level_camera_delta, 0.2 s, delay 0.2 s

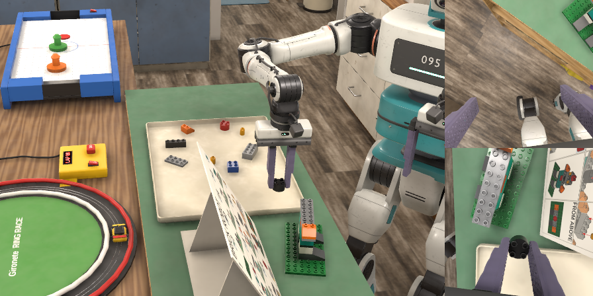R 162 902 1347, 0 100 0, -100 0 -10, 30. L 492 789 1196, 0 100 0, -80 0 60, 128. Base. Camera 1042, 1 51 86, 100 -2 0

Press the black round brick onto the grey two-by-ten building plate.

R551492432500512500471 L500500500500500500500 B500500500
